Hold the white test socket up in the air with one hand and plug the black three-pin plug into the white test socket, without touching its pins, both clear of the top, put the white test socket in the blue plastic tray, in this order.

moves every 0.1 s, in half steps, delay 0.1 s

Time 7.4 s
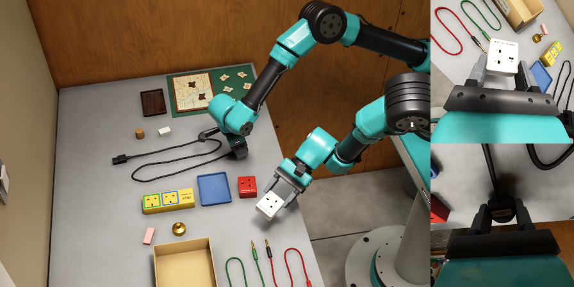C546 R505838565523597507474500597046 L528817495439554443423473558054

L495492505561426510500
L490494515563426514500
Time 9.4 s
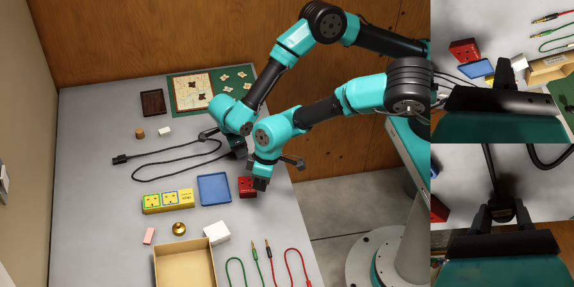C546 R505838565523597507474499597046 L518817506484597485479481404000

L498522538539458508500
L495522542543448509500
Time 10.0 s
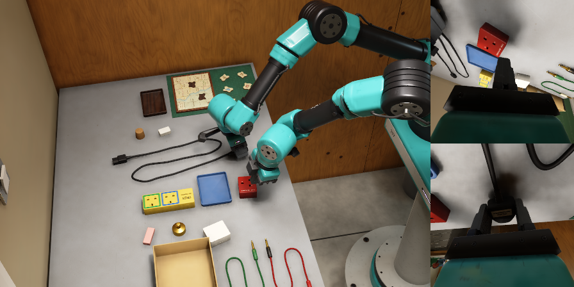C546 R505838565523597507474499597046 L516823519474595518534527410000

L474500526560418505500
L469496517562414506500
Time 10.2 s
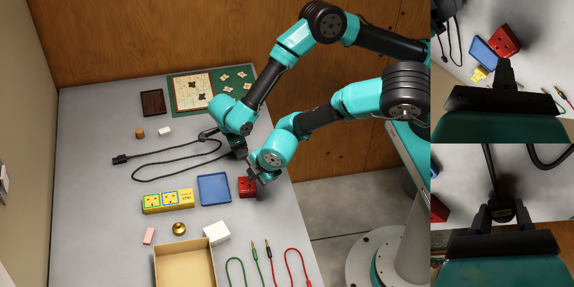C546 R505838565523597507474500597046 L513824523465589530557545431000

L469494505564412504500
L469490491564412504500
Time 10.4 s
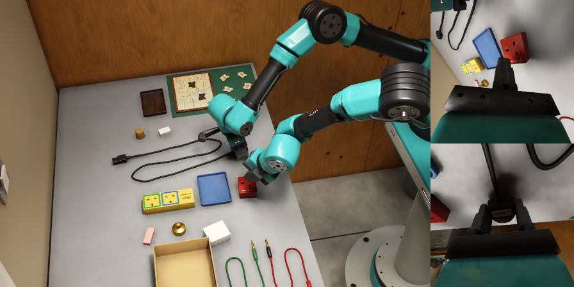C546 R505838565523597506474500597046 L510823525452580536573559466000

L471488477562410506500
L475492464560412505500
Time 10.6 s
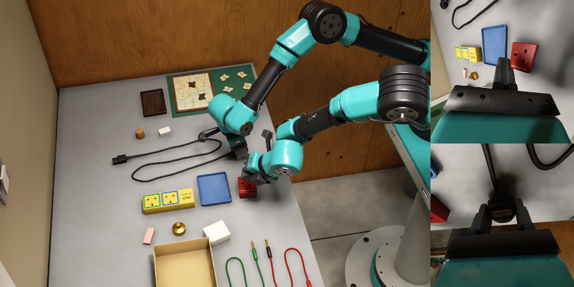C546 R505838565523597506474500597046 L506822524439571536577563507000

L479494452560414507500
L489496444557416511500
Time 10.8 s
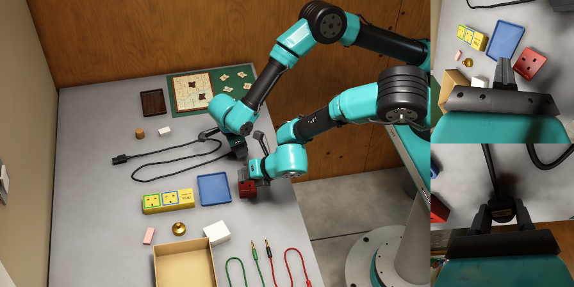C546 R505838565523597506474500597046 L504821520427562528568558545000

L497496441551420512500
L506498438547426511500
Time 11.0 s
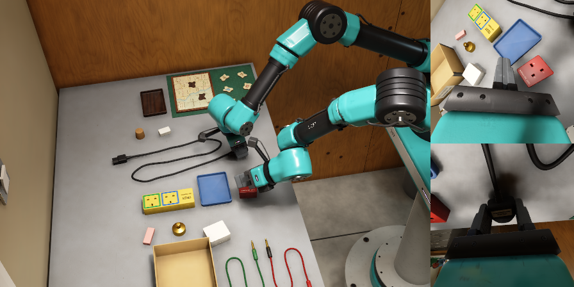C546 R505838565523597506474500597046 L502821514418555516546547576000

L514500439541430512500
L519502442534436513500
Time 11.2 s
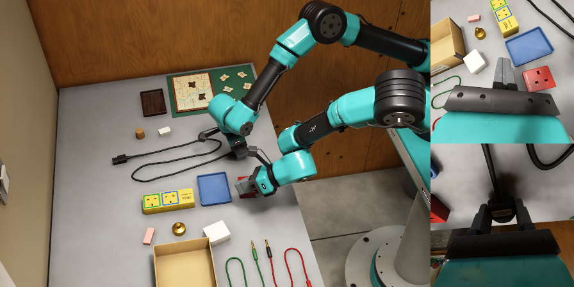C546 R505838565523597506474500597046 L502820507413550501520533592000

L522502449528444513500
L523502455524452512500
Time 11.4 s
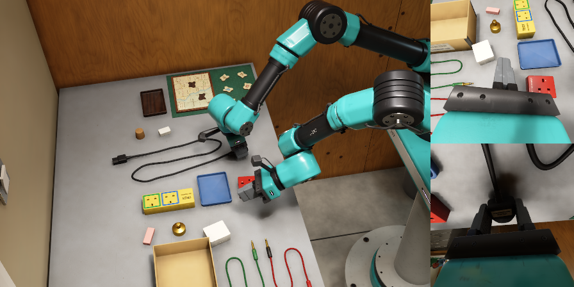C546 R505838565523597506474500597046 L504821501412546486495520598000

L522502463520460511500
L519502471515468508500
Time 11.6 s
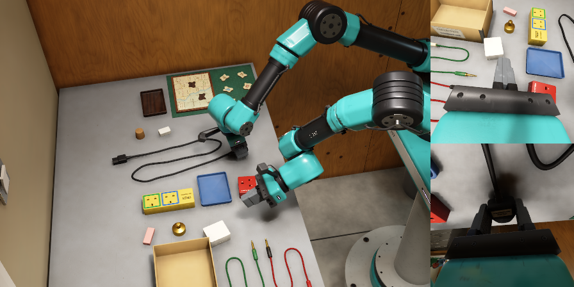C546 R505838565523597506474500597046 L507821496414544474476510597000

L514500478509478506500
L508500487505486505500
